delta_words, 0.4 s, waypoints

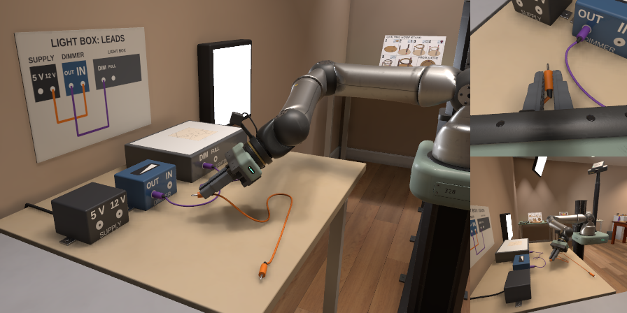R -63 354 795, -80 58 -13, -15 1 99, 10. Base. Camera 1220, 0 33 94, 100 0 0

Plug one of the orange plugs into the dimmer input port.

R left 33 down 13 away 61 cw 25 close 10 B500500500
